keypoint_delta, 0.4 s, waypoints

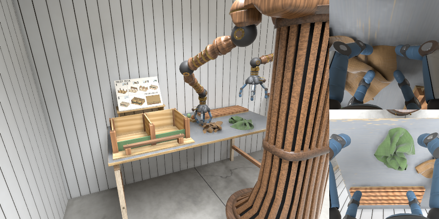R 739 405 1542, 0 100 0, -88 0 47, 180, tips 0 -99 179, 100 0 179, 0 100 179, -100 0 179. L 321 650 1619, 0 100 0, -95 0 32, 71, tips 0 45 179, 46 0 179, 0 -45 179, -46 0 179. Base. Camera 683, -2 30 96, 100 7 0

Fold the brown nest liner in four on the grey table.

R500500500504500498496500502t500500500i500500500m500499499r500500500 L502501498496501502505501499t500500501i500500500m500500500r500500500 B500500500
